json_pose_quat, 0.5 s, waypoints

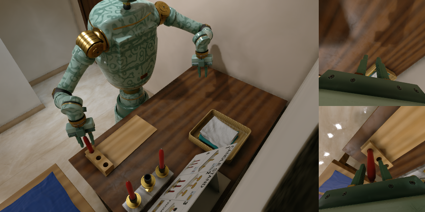R 289 -505 122, 19 -10 -98, 49 87 0, 38. L 438 205 179, 19 1 -98, 87 46 18, 24. Base. Camera 897 -651 897, -48 50 -72, 74 67 -2
{"right": {"position": [0.289, -0.505, 0.122], "rotation": [0.105, 0.254, 0.961, -0.026], "gripper": 0.038}, "left": {"position": [0.438, 0.205, 0.179], "rotation": [0.082, 0.517, 0.850, 0.054], "gripper": 0.024}, "base": [0.000, 0.000, 0.000]}

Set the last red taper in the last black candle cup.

{"right": {"position": [0.288, -0.505, 0.115], "rotation": [0.106, 0.254, 0.961, -0.027]}}
